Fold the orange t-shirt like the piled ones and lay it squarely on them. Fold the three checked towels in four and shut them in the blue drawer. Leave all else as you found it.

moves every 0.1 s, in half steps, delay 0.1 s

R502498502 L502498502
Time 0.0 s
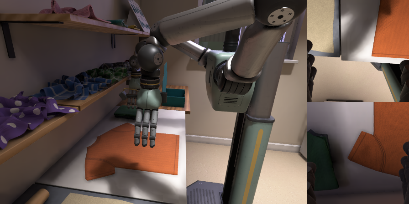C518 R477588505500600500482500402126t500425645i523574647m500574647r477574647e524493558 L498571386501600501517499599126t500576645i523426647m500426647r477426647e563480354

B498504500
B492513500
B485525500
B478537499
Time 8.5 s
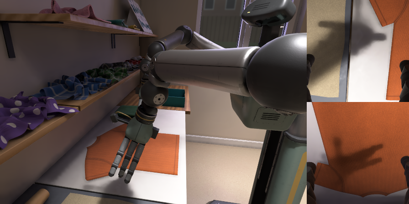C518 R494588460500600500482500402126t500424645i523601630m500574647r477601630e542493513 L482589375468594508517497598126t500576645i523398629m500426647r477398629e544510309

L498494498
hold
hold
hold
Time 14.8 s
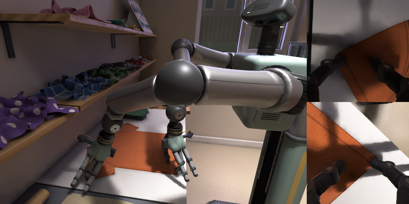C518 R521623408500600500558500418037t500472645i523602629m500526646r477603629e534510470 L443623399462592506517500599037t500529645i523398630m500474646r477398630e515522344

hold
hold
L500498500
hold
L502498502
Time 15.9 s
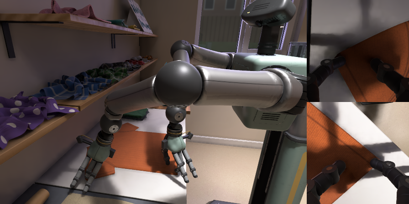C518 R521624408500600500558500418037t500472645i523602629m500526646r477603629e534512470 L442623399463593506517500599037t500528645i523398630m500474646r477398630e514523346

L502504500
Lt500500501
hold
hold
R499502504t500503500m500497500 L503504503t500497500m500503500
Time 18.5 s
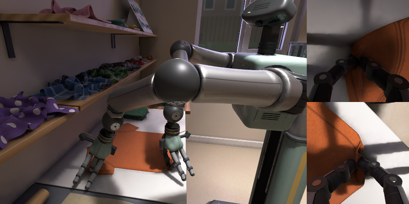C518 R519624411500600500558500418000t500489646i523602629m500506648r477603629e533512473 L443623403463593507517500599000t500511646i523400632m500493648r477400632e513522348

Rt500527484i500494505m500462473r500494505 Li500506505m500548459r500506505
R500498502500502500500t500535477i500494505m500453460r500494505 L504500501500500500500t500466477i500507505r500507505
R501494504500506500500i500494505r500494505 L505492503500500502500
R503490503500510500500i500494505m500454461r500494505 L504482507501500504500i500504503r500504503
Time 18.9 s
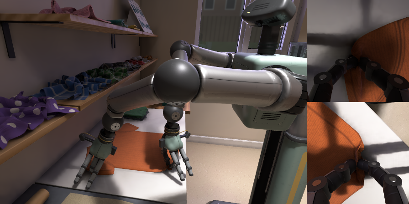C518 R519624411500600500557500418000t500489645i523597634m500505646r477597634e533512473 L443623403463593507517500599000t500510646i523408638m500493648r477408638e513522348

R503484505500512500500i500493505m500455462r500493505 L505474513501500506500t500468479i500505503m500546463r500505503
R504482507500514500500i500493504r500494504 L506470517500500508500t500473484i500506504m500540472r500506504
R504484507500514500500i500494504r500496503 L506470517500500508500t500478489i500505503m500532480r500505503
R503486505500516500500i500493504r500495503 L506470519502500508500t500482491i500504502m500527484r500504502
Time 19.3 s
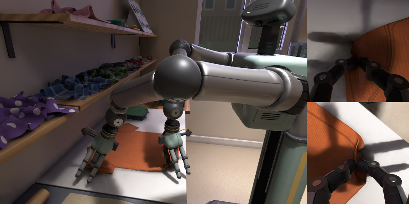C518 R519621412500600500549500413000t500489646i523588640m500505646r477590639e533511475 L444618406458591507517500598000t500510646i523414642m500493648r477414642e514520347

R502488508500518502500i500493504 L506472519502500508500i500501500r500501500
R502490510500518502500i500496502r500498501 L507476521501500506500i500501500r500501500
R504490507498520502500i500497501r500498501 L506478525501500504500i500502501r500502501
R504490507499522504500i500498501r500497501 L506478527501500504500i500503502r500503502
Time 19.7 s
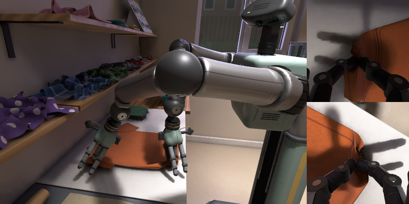C518 R519619413499600500536500407000t500489646i523582643m500505646r477586642e533511477 L444613410454588508517500599000t500511646i523417643m500493648r477417643e514518347

R504490509499520504500i500497501 L508478527501500504500i500503501r500503501
R504492509499520504500i500497501r500497501 L508478527501500504500
R504492509499522504500r500496502 L508480529501500504500
R505492511498522502500r500495502 L509482531501500504500i500502501r500502501
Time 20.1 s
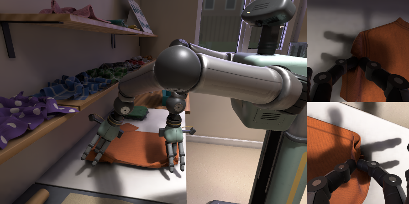C518 R520617415496600500521500402000t500489645i523578645m500504646r477582643e532511480 L445608415451587509517500599000t500511646i523420644m500493648r477420644e514516350

R503494512500522502500 L509482533501500504500
R503494512501520504500e501496504 L510484535501500506500i500502501r500502501
R504496509499520504500e501496504 L510486535
R505496511498520502500m500457463 L509488533501500504500
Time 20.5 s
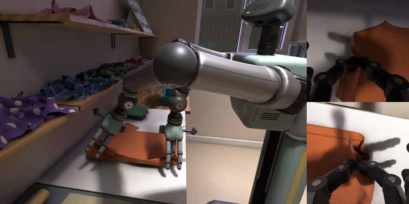C518 R520616417493600500505501400000t500488646i523578645m500504646r477577645e532510481 L447605423449585509517500598000t500511646i523422645m500493648r477422645e513514354

R505496511498518502500 L506490529501500504500
R504498509498512502500m500456463 L506492525
R503498505500508502500 L504494518500500502500
R503498503500506502500 L504496509
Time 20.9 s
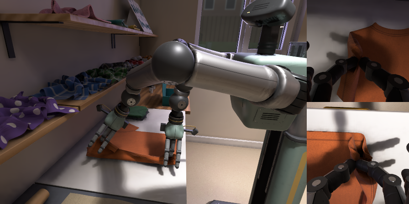C518 R520616419492600500493500400000t500488646i523578645m500504646r477577645e532510484 L447603428447584510517500598000t500511646i523422645m500493648r477422645e512514358

L505498503
hold
hold
hold
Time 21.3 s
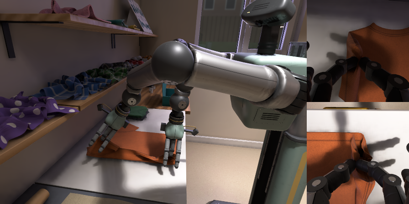C518 R520616419491600501491500400000t500488646i523578645m500504646r477577645e532511484 L448603429447584510517500598000t500511646i523422645m500493648r477422645e512514359

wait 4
R501498504 L503500505
R502498508500504502500 L505502513
R505500513501506504500 L505504521498500498500
R508500517501508504500 L506504527
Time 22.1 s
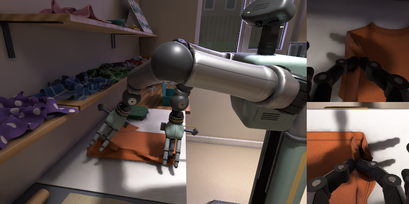C518 R520616420490600501490500401000t500488646i523578645m500504646r477577645e532510484 L448604431447584510517500599000t500511646i523422645m500493648r477422645e512514360

R506498519501508504500 L509506531500500498500e495502534
R506498519501510504500 L509508531
R506500519501510506500 L507510533500500498500
R508500519501510506500 L507512533499500496500
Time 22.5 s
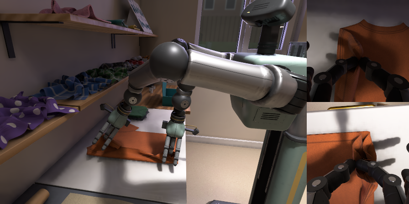C518 R521616424487599503483500401000t500488646i523578645m500504646r477577645e532510486 L449606437448585509517500599000t500511646i523422645m500493648r477422645e511514367

R509500521501510504500 L507510531
R506500519499510504500 L509510531500500498500
R506502519499508506500 L508512529501500496500
R508502519499508504500 L506514529503500495500
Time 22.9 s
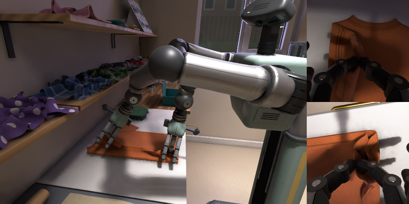C518 R522616428484599504476499403000t500488646i523578645m500504646r477577645e532510489 L450609444450586509517500599000t500511646i523422645m500493648r477422645e510516374

R508502519497508505500 L506514529503500495500
R508502519495506505500 L508516529505500493500
R506502519495506507500 L508516527505500493500
R506504519495506505500 L506518527505500493500
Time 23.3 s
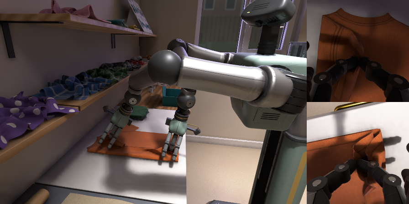C518 R523617432480598502471496404000t500490645i523578645m500504646r477577645e532510493 L451613450455588511517496598000t500511646i523422645m500493648r477422645e509519379

R508506517497506505500 L505516523505500495500
R507506515497506505500 L507516521505502495500
R506504511497504505500 L505512515503502495500
R504502507 L504508509502500498500
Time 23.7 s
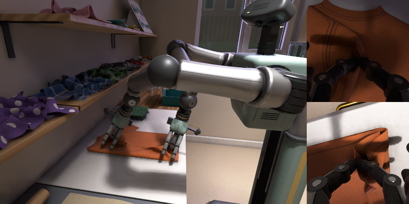C518 R524618436476597500467492406000t500490645i523578645m500504646r477577645e531511496 L452617455459590514517492598000t500511646i523422645m500493648r477422645e509523382

R503502505 L503502505
Rt500533478
hold
L502498500
Rm500455462
hold
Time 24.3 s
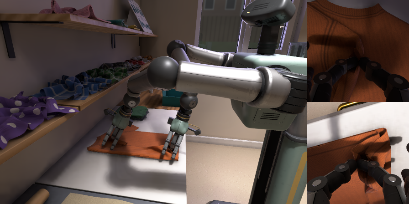C518 R525619436476597500467492406000t500490645i523578645m500505647r477577645e531512497 L452617456459590515517492598000t500511646i523422645m500493648r477422645e509524383

R502498500
R502498498 L502498498
Re502494498
hold
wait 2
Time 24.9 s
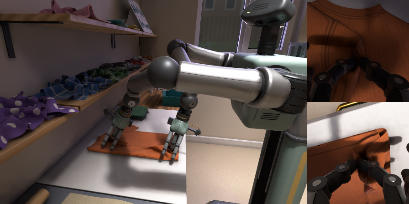C518 R525619436476597500467492406000t500490645i523578645m500505647r477577645e532511497 L452617456459590515517492598000t500511646i523422645m500493648r477422645e509524383

R502500502 L502502502500500498500
L501504504
R502502502 L502506508497500497500
R502504502 L504506507495500497500
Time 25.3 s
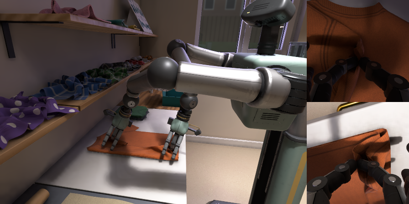C518 R525619436476597500467492406000t500490645i523578645m500505647r477577645e532511497 L452618456461591514517492598000t500511646i523422645m500493648r477422645e509524383

R503504503 L504508509495500497500
R504504501 L504508507497500497500
R504504501 L503506505497500497500
L503504503
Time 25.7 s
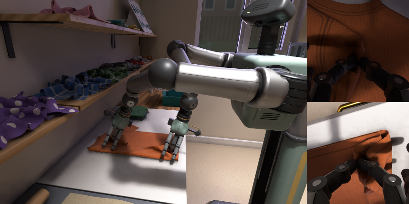C518 R525620436476597500467492406000t500490645i523578645m500505647r477577645e531512497 L452620458463592512517494598000t500511646i523422645m500493648r477422645e509526388

Lt500478489m500532481
Lt500475486m500536476
Lt500472484m500540472
Lt500470481m500543467
Rt500532479m500456463r500501500 Lt500469480m500544465
R503498503t500522486i500506497m500468476r500507497 L502500502t500479487i500494497m500532477r500495497
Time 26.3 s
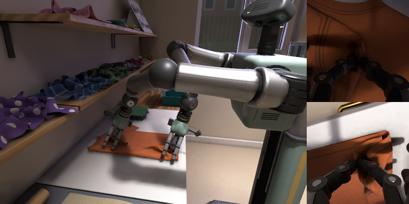C518 R525621436476597500467492406000t500490645i523578645m500505647r477577645e531512497 L453621458464593511517495598000t500510646i523422645m500493648r477421645e510526389

R503498505t500500497i500517491m500496494r500517491 L503500505t500500496i500485491m500505493r500486492
R504498507t500483500i500518489m500519500r500515491 L504498507t500516499i500482489m500483499r500486492
R504498507t500478502i500515490m500523501r500513491 L504498507500500500500t500519500i500483489m500479500r500482488
R505498505t500480502i500506495m500522502r500510492 L501496506t500518501i500488491m500479501r500487490
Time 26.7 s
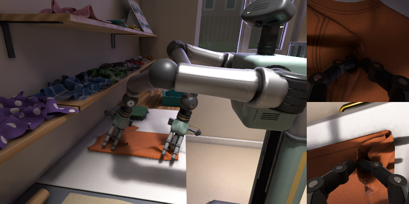C518 R525620438476597500467492406011t500484644i523595636m500513645r477592637e531512498 L453621460464593511517495598012t500517644i523407636m500487645r477408637e510526390

R503498505t500490501i500505496m500510501r500509493 L501496506t500509501m500491501
R503496505t500497500i500505496m500502500 L503494505t500503500
R503496505i500504496 L503496505i500496496m500501500r500497497
R503496505 L503494505i500496496m500501500r500497497
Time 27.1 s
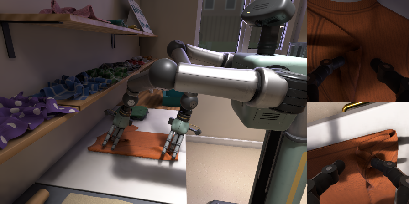C518 R526620439476597500467492406039t500471645i523601631m500527647r477603629e532512499 L453620461464593511517495598038t500529645i523401632m500473647r477400631e510526392

R504494507i500503497 L503494505
R506492509 L504492507
R506488509502498498500i500504496 L506488509498500502500
R508482510503496495500i500504496 L512480510497500505500
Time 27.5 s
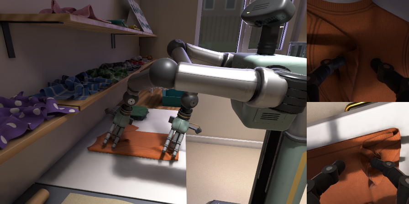C518 R526619441476597500467492406038t500471645i523600631m500527647r477603629e532511501 L453619462464593511517495598037t500528645i523401632m500473647r477400631e510526393

R513474513505494495500 L519474510497500505500
R518466517505492495500 L523466511499500504500
R521458520505492495500 L529458512497500505500
R521454522505494495500 L534454513497500505500
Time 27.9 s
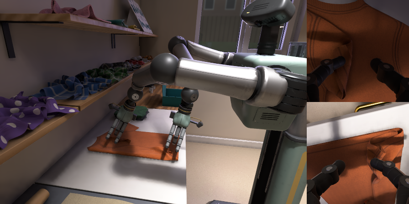C518 R529613444480598502471496404038t500471645i523600632m500527647r477603629e534507504 L457613465460591509517498599037t500528645i523401632m500473647r477400631e511522394

R521454522505494495500 L534454513497500505500
R515470513503496495500e514474509 L522470507
Re506488501
hold
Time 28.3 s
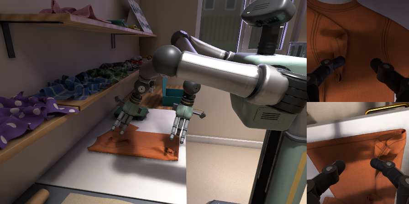C518 R533605448483598504475499403038t500471645i523600632m500527647r477603629e537500508 L463606467458590507517500599037t500528645i523401632m500473647r477400631e512517396

L500500498
hold
hold
hold
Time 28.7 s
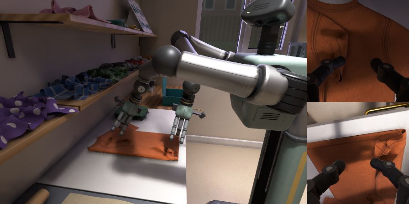C518 R532605448483599504475500403038t500471645i523600632m500527647r477603629e537500508 L462606467458591507517500599037t500528645i523401632m500473647r477400631e512517396

L502496500
hold
hold
hold
R492498483498502500500 L498498482498500500500
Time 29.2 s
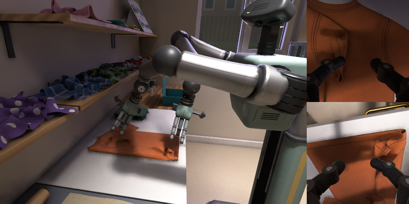C518 R532605448483599504475500403038t500471645i523600632m500527647r477603629e537500508 L462606467458591507517500599037t500528645i523401632m500473647r477400631e512517396

R480498465496506501500 L492500463496500499500
R470502449494510501500 L486502446494500499500
R464504438492512502500 L483504434490500500500
R458506431490512502500 L482506426488500501500
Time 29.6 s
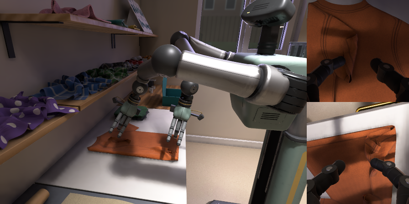C518 R528606441483599502470497405038t500471645i523600632m500527647r477603629e536501503 L461606460459591504517503599037t500528645i523401632m500473647r477400631e511516391

R456508432489514505500 L482508426487500499500
R462512441489514505500 L484510436487500499500
R468514450488514503500e492520473 L486512446487500499500
R475514462486516503500 L487516460487498499500
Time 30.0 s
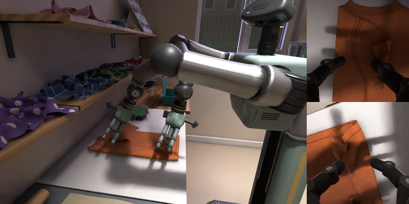C518 R519608427481598497461489409038t500471645i523600632m500527647r477603629e533506495 L456608445459591496517512598037t500528645i523401632m500473647r477400631e511515384

R480516476489514505500 L491516475488500501500
R489520488490512502500 L495520489490500500500
R495526497494508501500 L497524497494500499500
R497532503 L497530503
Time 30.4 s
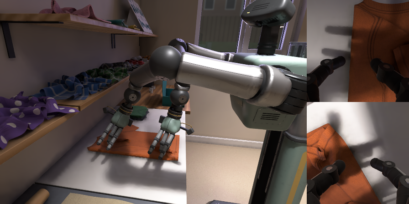C518 R514612420479597491452482414038t500471645i523600632m500527647r477603629e532511492 L454612438460591489517520597037t500528645i523401632m500473647r477400631e510517386

R498536502 L497534505
R501530504 L499526506
R503518503 L502514510
R507508505 L505506511
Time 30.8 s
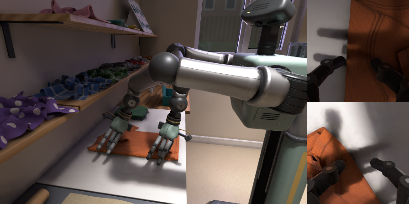C518 R513619421479597491450481415038t500471645i523600632m500527647r477603629e530516492 L453619439460591488517521596037t500528645i523401632m500473647r477400631e510522388

R510502508 L505500515
R511498512 L506498519
R514498515 L507498523
R516500517 L506498525
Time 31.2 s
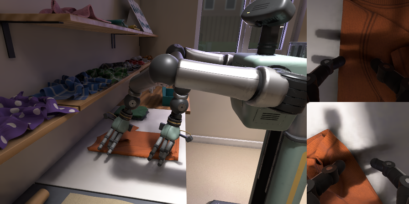C518 R515621422478597490451481415038t500471645i523600632m500527647r477603629e530517494 L453620442460591488517521596037t500528645i523401632m500473647r477400631e510523391

R518500517 L506498525
R518498518 L508498527
R518498518e502496518 L508500527
R518498517e502494518 L508500525
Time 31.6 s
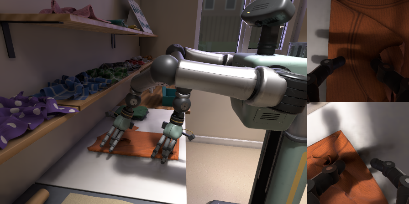C518 R518621426478597490451481415038t500471645i523600632m500527647r477603629e530517497 L454620447460591488517521596037t500528645i523401632m500473647r477400631e511524397

R516500515e501496516 L507498523
R515500513 L505498523
R517500513 L507498521
R517500513 L507498521
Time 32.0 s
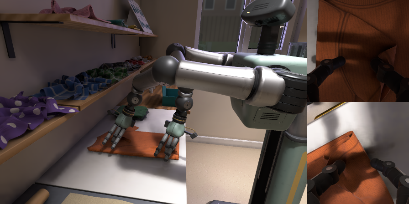C518 R521621429478597490451481415038t500471645i523600632m500527647r477603629e531515500 L455620453460591488517521596037t500528645i523401632m500473647r477400631e513525402

R515498511 L507498521
R515498511 L505498521
R515500511 L507500521
R517500513 L507500521
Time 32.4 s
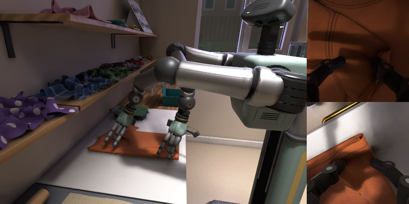C518 R524621432478597490450480415038t500471645i523600632m500527647r477603629e531515502 L456620458460591488517521596037t500528645i523401632m500473647r477400631e514526407

R516500515 L507498523
R514500515 L505498521
R514500515 L507498521
R514498517500498500500 L506498519
